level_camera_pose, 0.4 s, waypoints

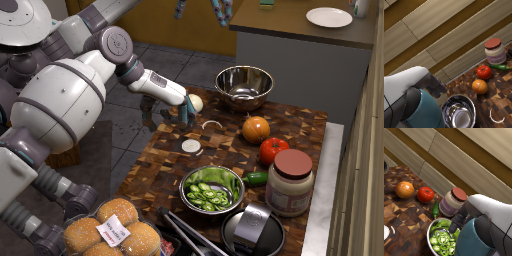R -73 670 807, 0 100 0, 99 0 -15, 35, tips 22 18 151, 23 93 147, 8 54 91. L 12 557 1177, 0 100 0, -94 0 34, 119, tips 21 14 152, 30 -130 154, 6 -130 154. Camera 920, -2 64 77, 100 2 0
R482667452500600500599500485035t500500500i500500500m500500500 L503639544500600500406500534119t500500500i500500500m500500500

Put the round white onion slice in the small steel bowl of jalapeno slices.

R487684470500600500600500494025t500505496i500499498
